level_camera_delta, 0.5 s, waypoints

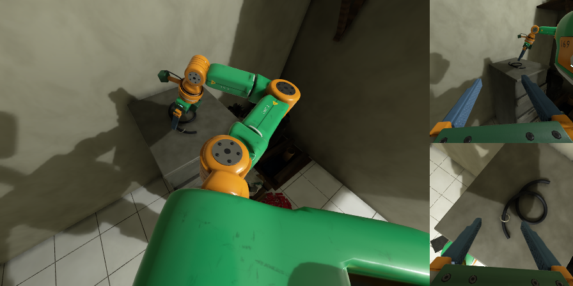R -123 388 389, -37 91 21, 41 -4 91, 80. L -260 285 -165, -4 8 100, 100 -2 4, 80. Camera 495, 1 82 58, 100 -2 0

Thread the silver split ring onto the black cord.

done
